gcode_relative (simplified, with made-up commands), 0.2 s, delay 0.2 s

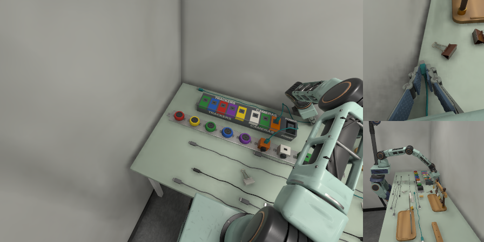R 713 -287 23, 24 -66 -71, -94 -33 0, 14. Base. Camera -13 163 725, 53 22 -82, 38 -92 0

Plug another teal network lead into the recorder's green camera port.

G91 G1 X-1.0 Y1.2 Z7.4 A0.1 B0.0 C-0.8 S0.1
